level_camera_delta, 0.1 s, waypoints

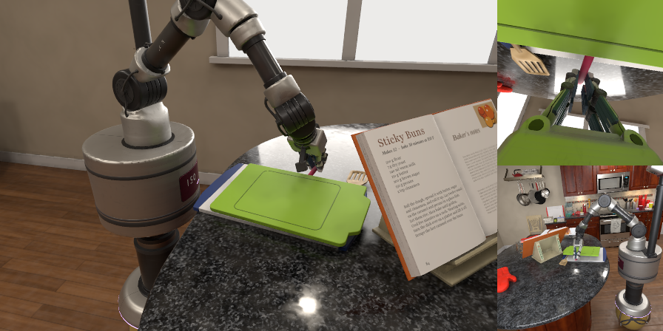R 191 444 891, 35 76 55, -84 0 54, 14. Camera 503, -1 45 89, 100 1 0

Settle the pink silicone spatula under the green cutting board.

R502516500492503505486
